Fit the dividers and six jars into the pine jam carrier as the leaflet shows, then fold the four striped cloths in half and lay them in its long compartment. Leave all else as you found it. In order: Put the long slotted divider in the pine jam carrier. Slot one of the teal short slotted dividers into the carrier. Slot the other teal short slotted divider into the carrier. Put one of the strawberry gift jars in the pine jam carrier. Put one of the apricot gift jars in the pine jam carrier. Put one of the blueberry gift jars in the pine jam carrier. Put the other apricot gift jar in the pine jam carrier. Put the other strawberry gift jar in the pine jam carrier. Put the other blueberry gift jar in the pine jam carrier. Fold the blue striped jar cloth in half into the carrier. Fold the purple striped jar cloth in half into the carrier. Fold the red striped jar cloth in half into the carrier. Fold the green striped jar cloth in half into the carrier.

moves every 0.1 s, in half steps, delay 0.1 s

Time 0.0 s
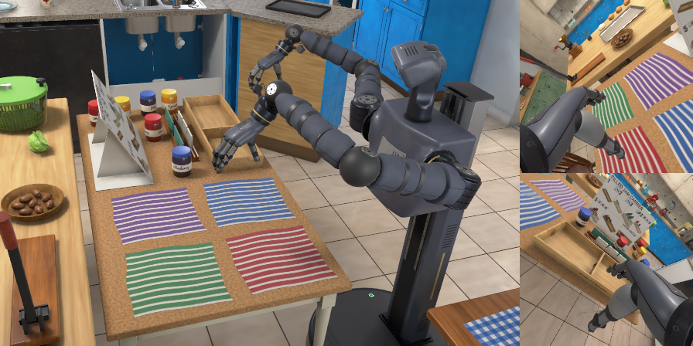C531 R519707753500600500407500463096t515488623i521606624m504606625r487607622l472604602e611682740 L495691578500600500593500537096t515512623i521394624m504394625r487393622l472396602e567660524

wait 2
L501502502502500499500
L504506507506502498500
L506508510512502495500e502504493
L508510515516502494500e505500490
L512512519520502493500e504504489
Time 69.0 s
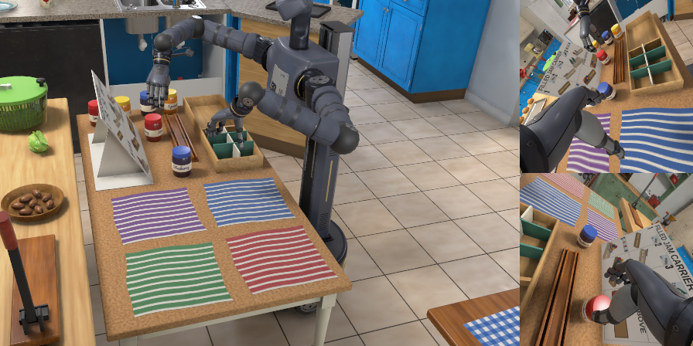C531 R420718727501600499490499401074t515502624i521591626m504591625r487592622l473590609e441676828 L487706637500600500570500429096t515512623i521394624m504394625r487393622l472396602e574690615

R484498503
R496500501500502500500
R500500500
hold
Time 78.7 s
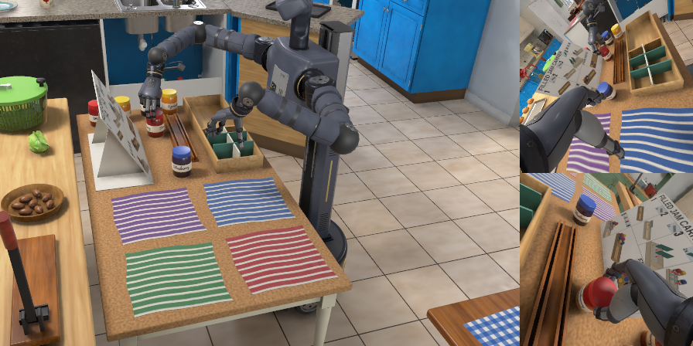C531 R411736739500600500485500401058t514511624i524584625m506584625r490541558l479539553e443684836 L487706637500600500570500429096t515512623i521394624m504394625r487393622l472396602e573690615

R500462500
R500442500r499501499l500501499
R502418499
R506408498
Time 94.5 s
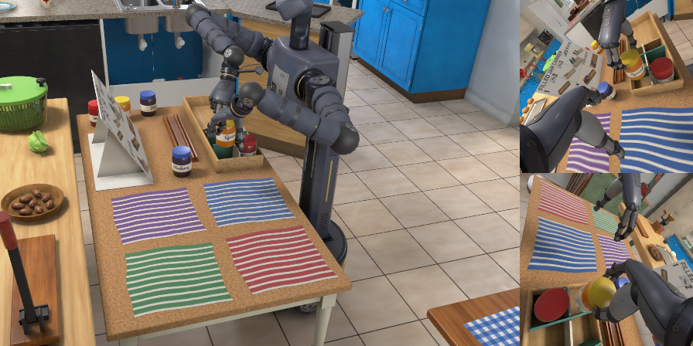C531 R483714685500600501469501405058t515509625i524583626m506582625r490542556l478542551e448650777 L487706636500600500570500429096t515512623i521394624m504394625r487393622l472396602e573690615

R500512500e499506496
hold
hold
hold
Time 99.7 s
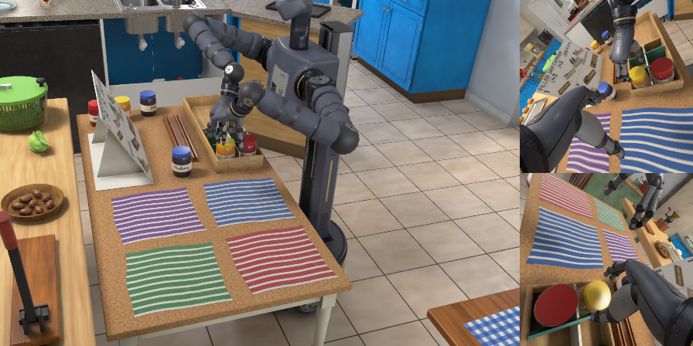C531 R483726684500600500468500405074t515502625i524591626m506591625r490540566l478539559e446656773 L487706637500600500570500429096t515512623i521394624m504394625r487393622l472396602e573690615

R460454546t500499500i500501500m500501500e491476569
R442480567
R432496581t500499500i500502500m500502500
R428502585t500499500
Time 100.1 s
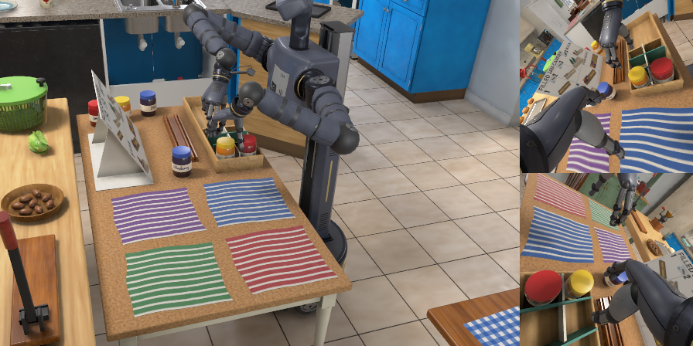C531 R473718696500600500468500405076t515501625i524592626m506592625r490540566l479539560e444652787 L487706637500600500570500429096t515512623i521394624m504394625r487393622l472396602e573690615

R428500582t500498500i500502500m500502500e490518610
R430500581e500518609
R431500582t500498500i500502500m500502500e506524607
R429500583e512530604
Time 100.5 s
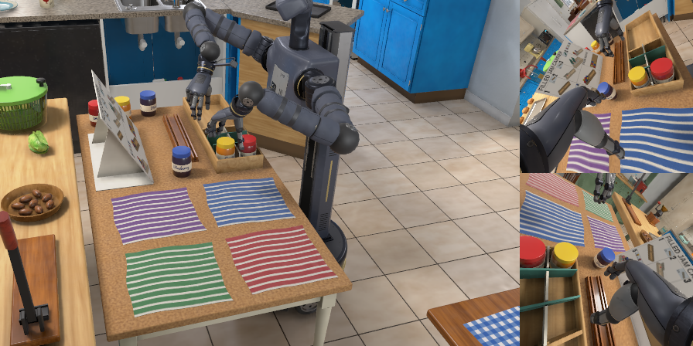C531 R458718713500600500469500405080t515499625i524594626m506594625r490540566l479539560e442657811 L487706637500600500570500429096t515512623i521394624m504394625r487393622l472396602e573690615

R427500583t500498500i500502500m500502500e519530600
R428500582
R430500581
R430500581
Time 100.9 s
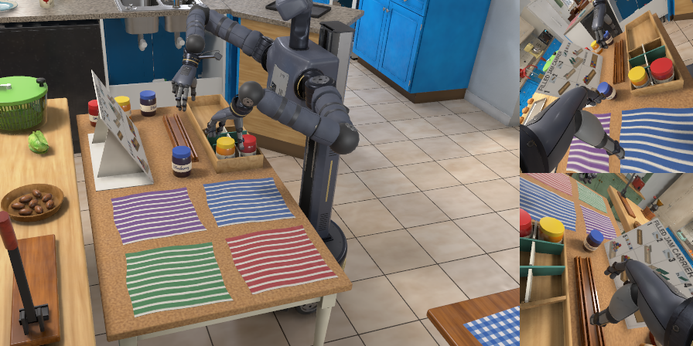C531 R442718731500600499468500405084t515497625i524596626m506596625r490540566l479539560e446664833 L487706637500600500570500429096t515512623i521394624m504394625r487393622l472396602e573690615

R428500582
R428498582e534526563
R429500583e533522553
R431500582
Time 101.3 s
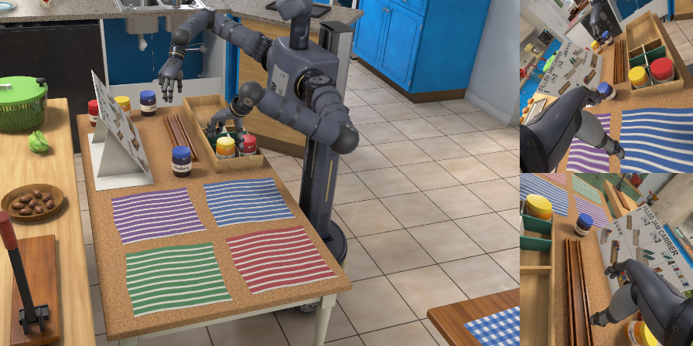C531 R427718749500600499468499405084t515497625i524596626m506596625r490540566l479539560e453671848 L487706637500600500570500429096t515512623i521394624m504394625r487393622l472396602e573690615

R430500581
R428500582
R428500582
R428500582
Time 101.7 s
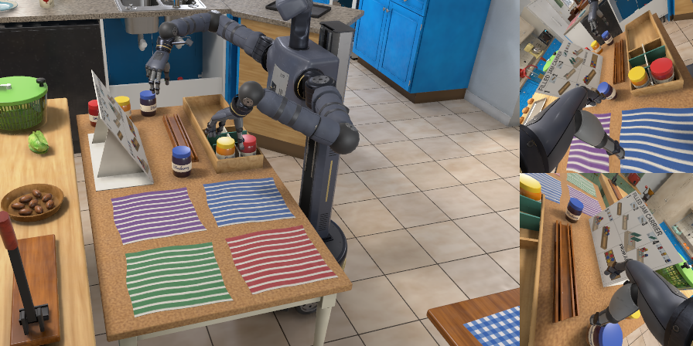C531 R412718767501600499468500405084t515497625i524596626m506596625r490540566l479539560e458677857 L487706637500600500570500429096t515512623i521394624m504394625r487393622l472396602e574689615

R431502579e508506509
R437510574e504504505
R453524555e503504503
R477544528
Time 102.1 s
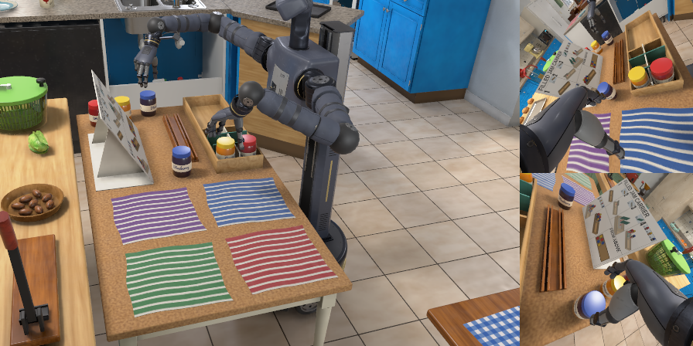C531 R397720783501600499469500405084t515497625i524596626m506596625r490540566l479539560e461679859 L487706637500600500570500429096t515512623i521394624m504394625r487393622l472396602e574690615

R492548509
R498536501
R502520499
hold
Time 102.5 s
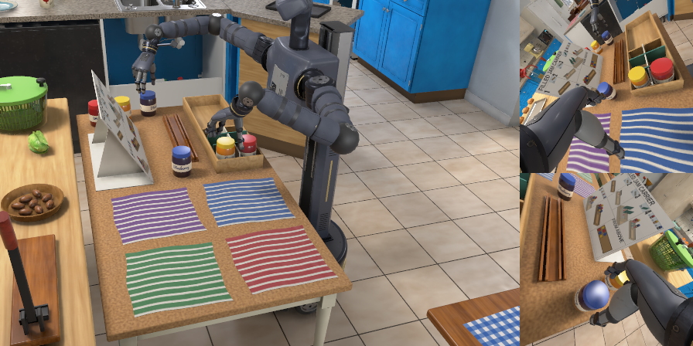C531 R395728785500600500469500405084t515497625i524596626m506596625r490540566l479539560e461681860 L487706637500600500570500429096t515512623i521394624m504394625r487393622l472396602e573690615

hold
hold
R500500500
hold
R499502498
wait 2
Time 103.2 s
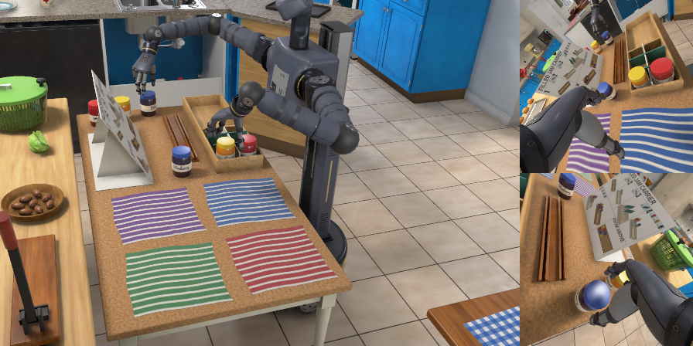C531 R395729785500600500469500405084t515497625i524596626m506596625r490540566l479539560e461681860 L487706637500600500570500429096t515512623i521394624m504394625r487393622l472396602e573690615

hold
R502502499t500501500m500499500
R502506499t500509501i500496501m500495500r500500499l500500499
R500514500t500502500i500499500m500499500r499500500l500499500
R500522500t500509501i500495500m500495500r500500499l500500499
R499524498t500498499i500500499m501500500r500500501l500500501
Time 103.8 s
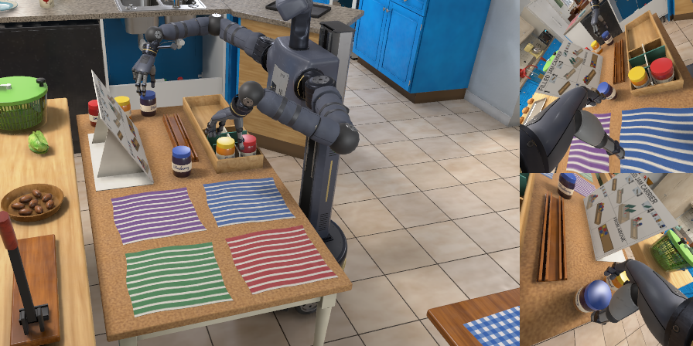C531 R396731785500600500469500405077t515502625i524594626m506593625r490540565l479539559e461682860 L487706637500600500570500429096t515512623i521394624m504394625r487393622l472396602e573690615

R499524498t500502500i500501500m500497500r501500500l501500500
R500516500t500496499i500501500m500502500r500500501
R500510500
hold
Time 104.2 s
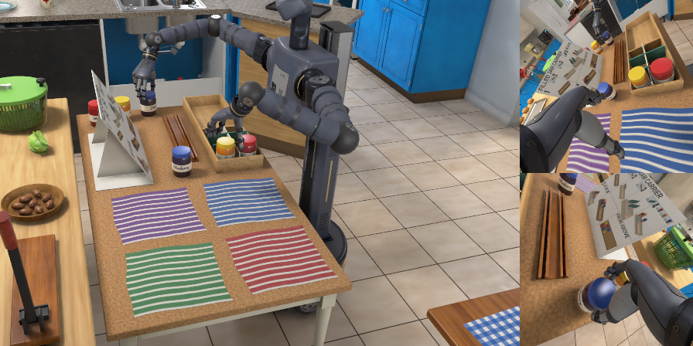C531 R395735785500600500469500405075t515503625i524594626m506592625r490540566l479539559e460683859 L487706637500600500570500429096t515512623i521394624m504394625r487393622l472396602e573690615

hold
hold
Rt500509500i500493500m500492500
Rt500512500i500490500m500488500
Rt500512500i500490500m500488500
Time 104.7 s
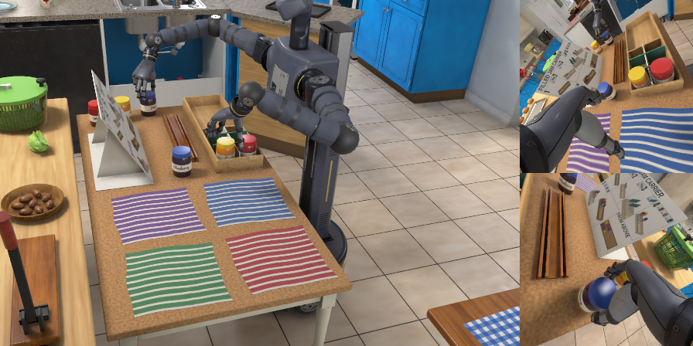C531 R395736785500600500469500405074t515502624i524591626m506592625r490540566l479539559e460683859 L487706637500600500570500429096t515512623i521394624m504394625r487393622l472396602e573690615

Rt500504500i500490500m500495500
Rt500504500i499500500m500498500r500500499
Rt501514499i499497499m500494498r500500497l500500498
Rt501523497i499493499m500490498l500500497
Rt501524497i499491499m500489498r500500497
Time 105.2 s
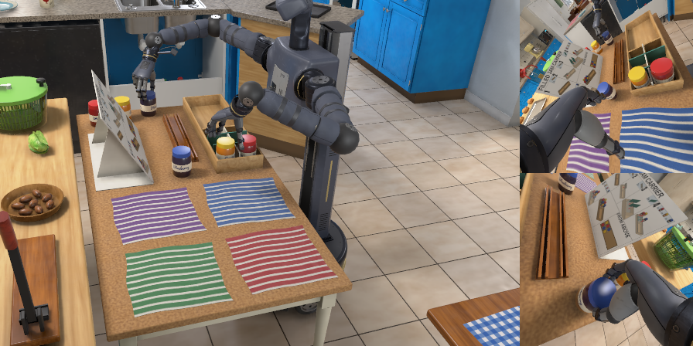C531 R395736784500600500469500405060t515509624i523584626m506584625r490540565l479539559e460683859 L487706637500600500570500429096t515512623i521394624m504394625r487393622l472396602e573690615

Rt501525496i499488499m500486497r500500497l501500497
Rr500500497
Rr500500497l501501498
Rr500500497l500500498
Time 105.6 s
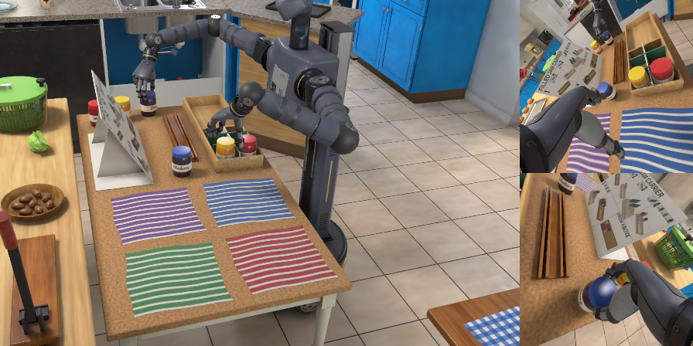C531 R395736784500600500469500405058t516511624i524584625m506584625r490540561l479539555e460683859 L487706637500600500570500429096t515512623i521394624m504394625r487393622l472396602e573690615

hold
R500496500t500524496r500501498l500501498
R500488500
R500470500
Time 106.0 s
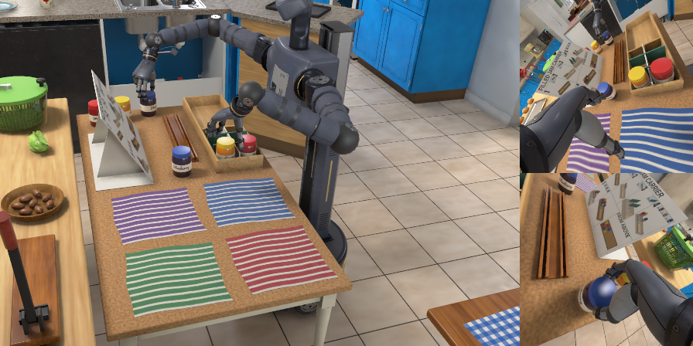C531 R395736785500600500469500405058t516511624i524584625m506584625r491540558l479540552e460683859 L487706637500600500570500429096t515512623i521394624m504394625r487393622l472396602e573690615

R500450500r499501499l500501499
R502426499
R502408499
R512412489r500501499l500501499e498476494
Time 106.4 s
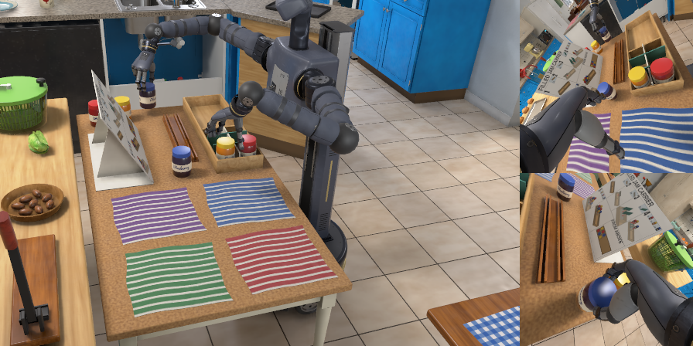C531 R395724785500600500469500405058t515511624i524584625m506584625r490541557l479541551e460681859 L487706637500600500570500429096t515512623i521394624m504394625r487393622l472396602e573690615

R531436475500496500500e499478496
R552464457500492500500e503486500
R567484443500492500500e503490500
R575494437500490500500
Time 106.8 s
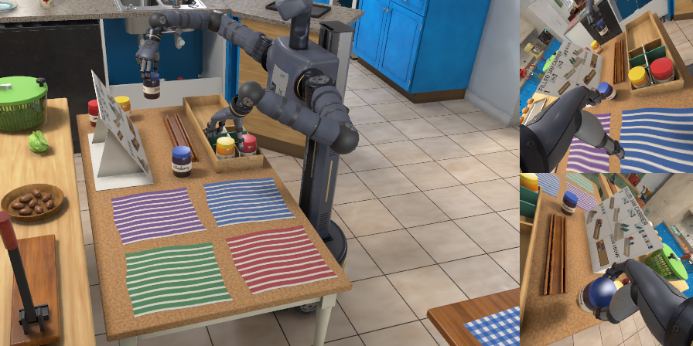C531 R403713778500600500472500404058t515511624i524584625m506584625r490542556l478542551e461677859 L487706637500600500570500429096t515512623i521394624m504394625r487393622l472396602e573690615

R576496435500490500500
R578498437500490500500
R578496437500490500500
R578496437499490498500
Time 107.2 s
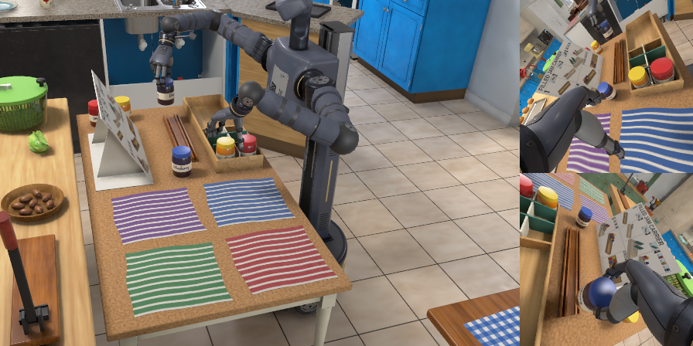C531 R420713764500600500479500402058t515511624i524584625m506584625r490542556l478542551e460676858 L487706637500600500570500429096t515512623i521394624m504394625r487393622l472396602e573690615

R576496435499490498500e483478478
R576496435500488500500e479474470
R576496435500488500500e477474464
R576498435499490498500e476474460
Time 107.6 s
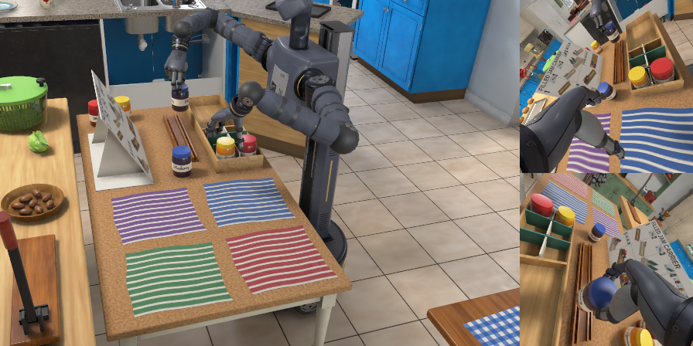C531 R436713750500600500487500401058t515511624i524584625m506584625r490542556l478542551e456672853 L487706637500600500570500429096t515512623i521394624m504394625r487393622l472396602e573689615

R576496435499490498500
R578494437500490500500
R578496437500490500500
R576496435498490501500e476464433
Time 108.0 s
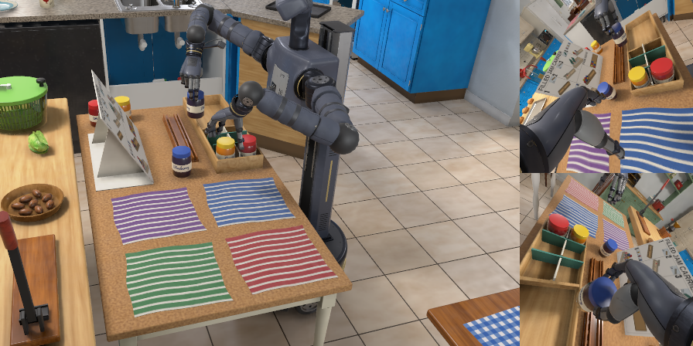C531 R452712737500600501494501400058t515511624i524584625m506584625r490542556l478542551e450666842 L487706637500600500570500429096t515512623i521394624m504394625r487393622l472396602e573690615

R575496437499490498500e481460426
R566502448499490498500
R546510462
R527516479
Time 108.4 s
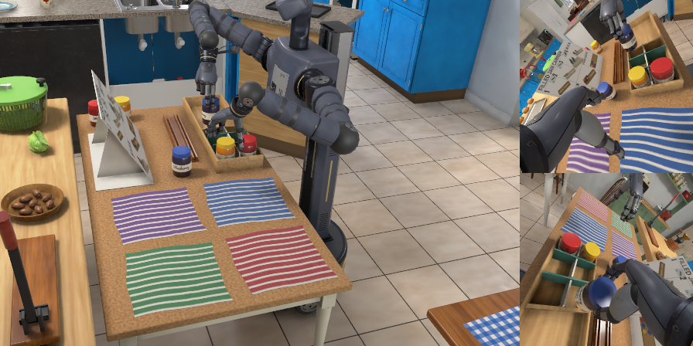C531 R467713724500600500502500400058t515511624i524584625m506584625r490542556l478542551e445658827 L487706636500600500570500429096t515512623i521394624m504394625r487393622l472396602e573690615

R512518492500498500500
R503514500
hold
hold
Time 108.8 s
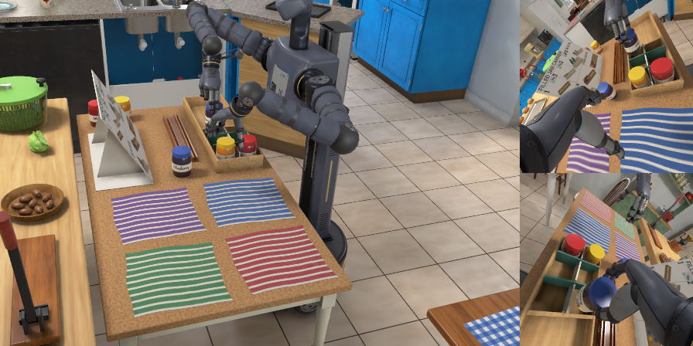C531 R470717722500600500503500400058t515511624i524584625m506584625r490542556l478542551e444658822 L487706637500600500570500429096t515512623i521394624m504394625r487393622l472396602e573690615

hold
hold
R500500500
R500502500
R501508502
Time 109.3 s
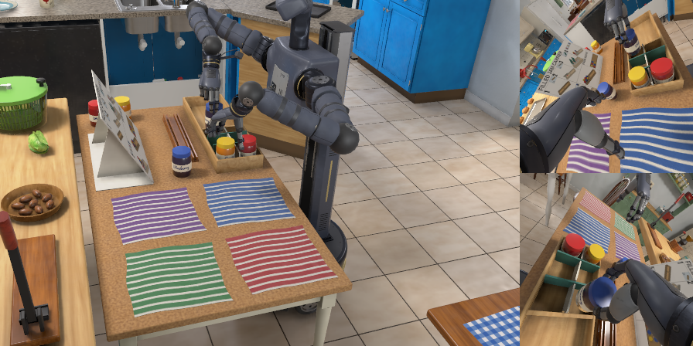C531 R469717722500600500503500400058t515511624i524584625m506584625r490542556l478542551e444659822 L487706637500600500570500429096t515512623i521394624m504394625r487393622l472396602e573690615

R501512502
R501520502
R501524502
R501526502e496508495
